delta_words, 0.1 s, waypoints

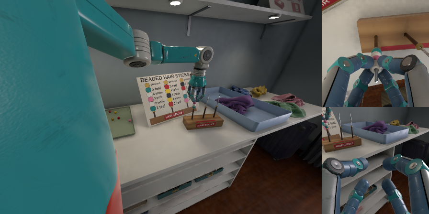R 223 259 13, 44 1 90, 64 70 -31, 30, tips 0 -22 123, 22 0 123, 0 21 123, -22 0 123. L 181 233 526, 0 100 1, 66 -1 75, 12, tips 0 13 123, 11 0 123, 0 -12 123, -13 0 123. Base. Head 58 28. Camera 406, 0 47 88, 100 0 0

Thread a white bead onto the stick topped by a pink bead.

R right 0 tipaway 0 close 1t500500500i500500500m500500500r500500500 L right 1 near 1 close 12t500498499i497501499m500502499r503501499 B500500500 E499500
